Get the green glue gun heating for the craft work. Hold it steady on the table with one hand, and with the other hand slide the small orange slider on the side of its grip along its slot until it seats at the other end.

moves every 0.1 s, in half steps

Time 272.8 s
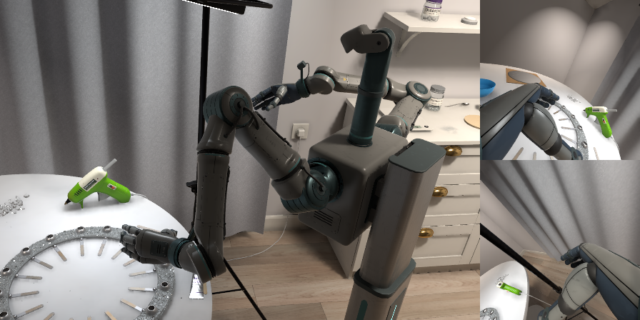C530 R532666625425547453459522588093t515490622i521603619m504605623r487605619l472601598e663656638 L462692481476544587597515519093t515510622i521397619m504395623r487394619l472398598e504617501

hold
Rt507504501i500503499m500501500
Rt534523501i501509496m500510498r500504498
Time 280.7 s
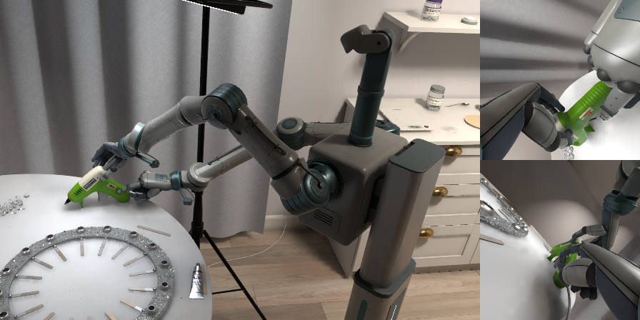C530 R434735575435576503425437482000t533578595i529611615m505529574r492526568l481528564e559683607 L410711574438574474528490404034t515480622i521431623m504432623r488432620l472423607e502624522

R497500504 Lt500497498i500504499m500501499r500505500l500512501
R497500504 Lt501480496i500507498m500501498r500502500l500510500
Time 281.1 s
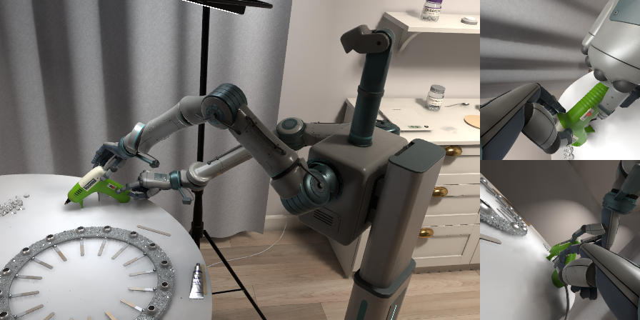C530 R434735576435576503425437482000t533578595i529611615m505529574r492526568l481528564e559683607 L410711574438574474528490404027t516477621i521435623m504435622r488437620l472435608e502624522

R497498504 L500506500t501476492i499520494m500511497r500504500l500504500
L500508500t501479494i499519495r500505499
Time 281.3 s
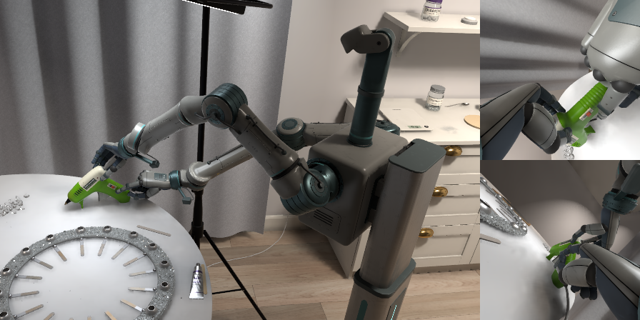C530 R434735576435576503425437482000t533578595i529611615m505529574r492526568l481528564e559683607 L410711574438574475528490404026t516476621i521435623m504435622r487437620l472436607e503624523

R497500504 L500510500t501483495i500516496m501510497
L499510498t501478493i500516495r500505498
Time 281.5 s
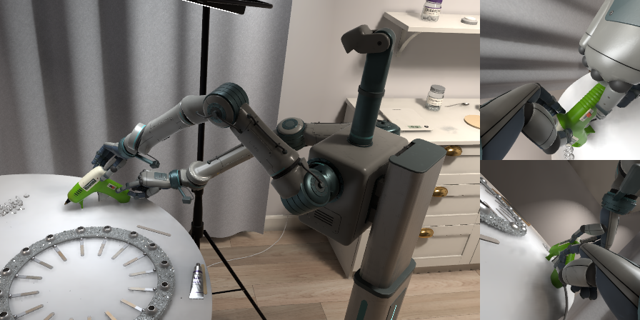C530 R434735576435576503425437482000t533578595i529611615m505529574r492526568l481528564e559683607 L410712574438574475528491404026t515478621i520437623m504437622r487440620l472439608e503624524

Lt502474491i500517495r500503499
Lt502471490
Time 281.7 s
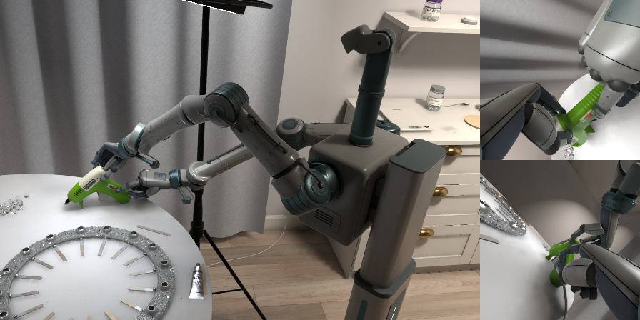C530 R434735576435576503425437482000t533578595i529611615m505529574r492526568l481528564e559683607 L410712574438574475528491404026t515479621i521438622m504437622r487440619l473439608e503624524

hold
Lm500508497
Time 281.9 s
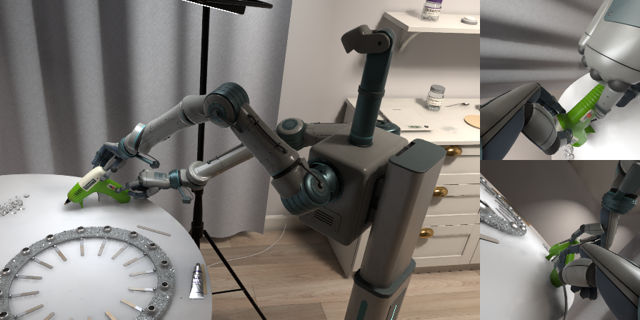C530 R434735576435576503425437482000t533578595i529611615m505529574r492526568l481528564e559683607 L410712574437574475528491404026t515478621i521437623m504437622r487440619l473439608e503624524

hold
R498502501
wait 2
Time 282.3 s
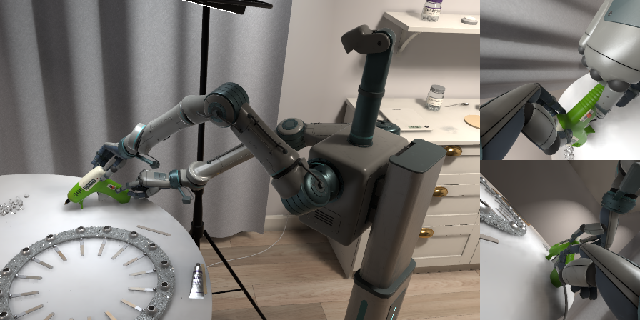C530 R434735576435576503425437482000t533578595i529611615m505529574r492526568l481528564e559683607 L410712574437574475528491404026t515478621i521437623m504437622r487440619l473439608e503624524

R496502502
R496502505
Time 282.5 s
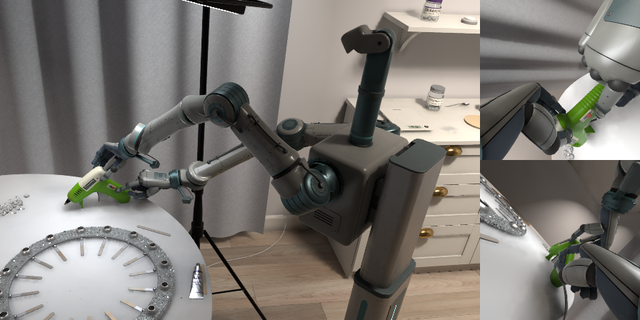C530 R433735577435576503425437482000t533578595i529611615m505529574r492526568l481528564e559683606 L410712574437574475528491404026t515478621i521437623m504437622r487440619l473439608e503624524

R497502506
R496502509
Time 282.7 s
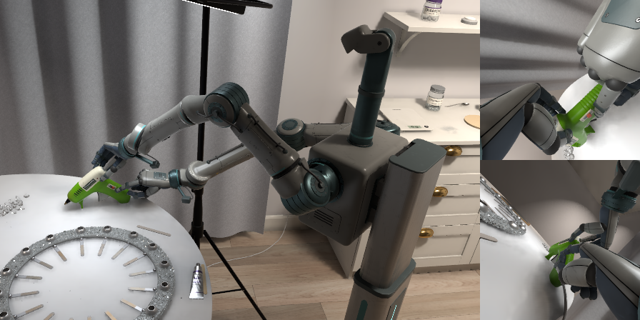C530 R433735577435576503425437482000t533578595i529611615m505529574r492526568l481528564e559684606 L410712574437574475528491404026t515478621i521437623m504437622r487440619l473439608e503624524

R494502510
R496502509
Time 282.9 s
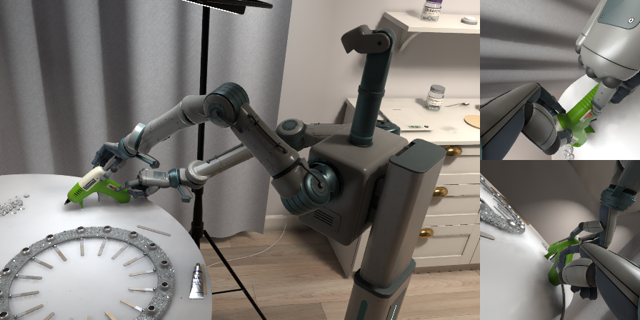C530 R433735578435576503425437482000t533578595i529611615m505529574r492526568l481528564e559684606 L410712574437574475528491404026t515478621i521437623m504437622r487440619l473439608e503624524

R496502509
R499502498 L498502501500500500500
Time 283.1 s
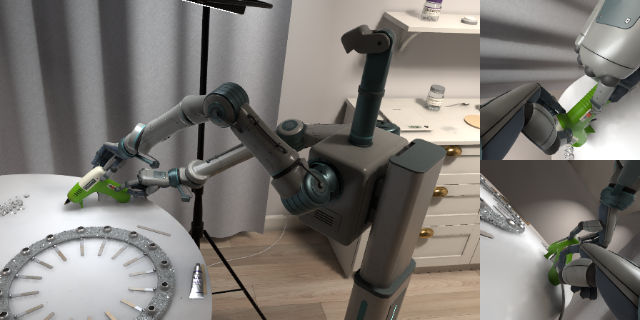C530 R433735579435576503425437481000t533578595i530611615m505529574r492526568l481528564e559684606 L410712574438574475528491404026t516478621i521437623m504437622r487440619l473439608e503624524

Ri499499501
hold
